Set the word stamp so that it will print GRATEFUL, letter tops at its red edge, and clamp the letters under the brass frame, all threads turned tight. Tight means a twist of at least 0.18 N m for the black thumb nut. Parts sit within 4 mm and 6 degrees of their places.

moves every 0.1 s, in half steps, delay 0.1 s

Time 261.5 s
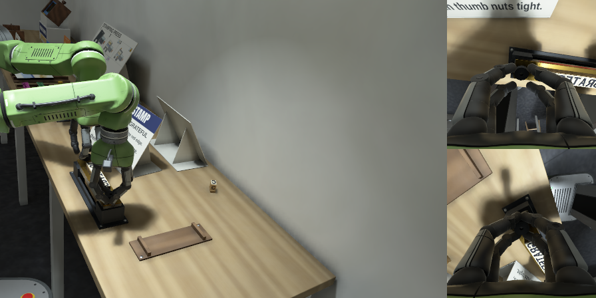C526 R459632438500600500400500498000t519495647i518506646m482509646r482492646e388575407 L431629479500600500572500431018t518517647i518483647m482484647r482517647e358573503

R499498499500624500500 L497498500500380500500
R499498499500624500500t499512494e501506501 L497498500500382500500e501508499
R499498499500624500500 L499500499500382500500
R497498500500624500500 L499500499500382500500
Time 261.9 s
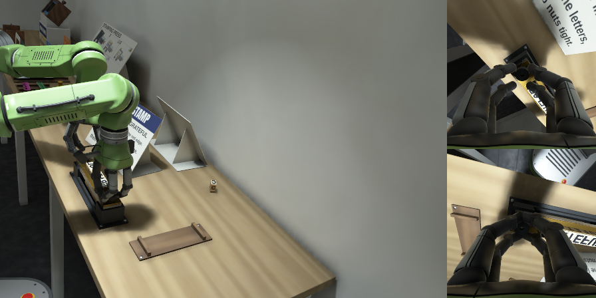C526 R459633438500600500434500575000t520498646i518505646m482507646r482495645e388578407 L431628479500600500600500508017t518517647i518483647m482484647r482517647e358576502

R499498501500624500500 L499500499500382500500
R497496500500624500500 L497506500500410500500
R497496500500624500500 L497518500500456500500t500499500m500501500r500498500
R497496500500624500500 L497520500t500495500i500505500m500506500r500494500
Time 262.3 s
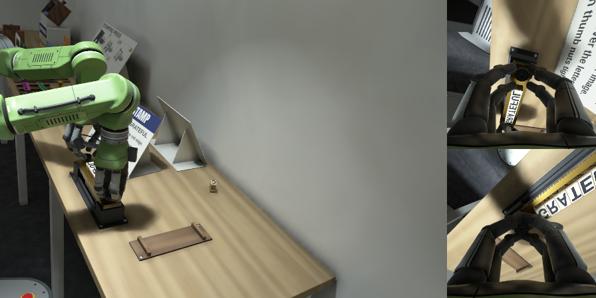C526 R459633438500600500516500599000t519498646i518504645m482504645r482496645e389581408 L431629479500600500566500575017t518517647i518483647m482484647r482517647e358579502

R499498499499622499500m500485492 L497514500t500495500
R499498499499592499500 Lt500495500i500505500m500506500r500494500
R499496499500546500500 L499502499500500500500t500495500i500505500m500506500r500494500
R497496500501514499500 L499500499t500495500i500505500m500506499r500499499
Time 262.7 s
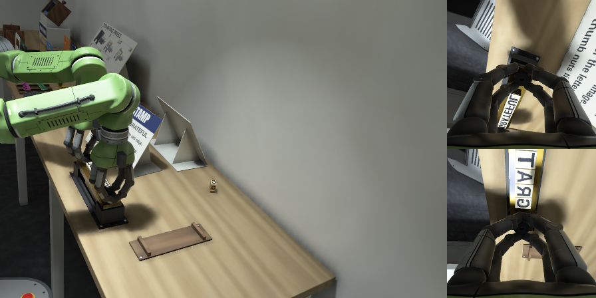C526 R459633438500600499582501557000t520498646i518504646m482503644r482497644e389584408 L431632479500600500562500578008t518512647i518488647m482489647r482512647e358580502

Rt499510495i500485492m500488494r500512494 Lt500495500i500505500m500506499
Rt499508495i500486493m500490495r500510495 L497500500500530500500t500495500i500505500m500505499
Rt499508496i500487494m500491496r500509496 L497500500500578500500t500496498i500505498m500507497r500492498
L497500500500612500500t500491495i500512494m500513493r500484494
